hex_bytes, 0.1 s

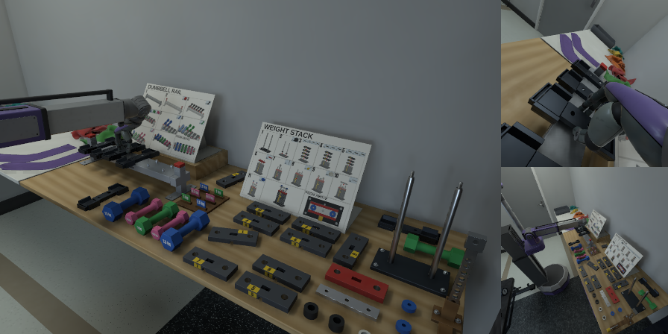R -530 521 1312, -2 100 -1, -84 -1 54, 28, tips 14 25 122, 24 68 123, 6 68 123, -8 29 64, -17 31 56. Base. Camera 630, 1 41 91, 100 -2 0

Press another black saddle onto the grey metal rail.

7FF7FA83580180180FDA2800800800800800800800800800800800800800800800800800800
